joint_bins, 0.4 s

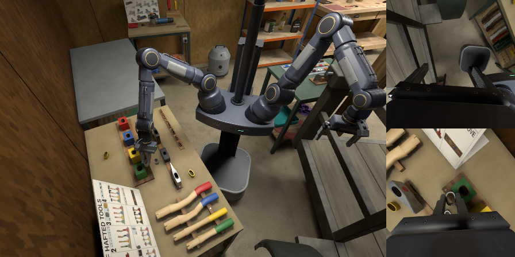R joints 39 42 8 103 -46 10 -4, 488 -404 858, 38 2 -92, 16 -99 4, 24. L joints 30 -6 -3 110 -19 66 -28, 282 431 1116, 0 0 -100, 0 -100 0, 110. Torso joints 592. Base. Camera 935 19 1746, -63 -21 -74, -31 95 -1

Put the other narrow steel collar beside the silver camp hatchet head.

155 150 166 127 104 139 85 0 128 128 128 128 128 128 128 255 128 128 128 128
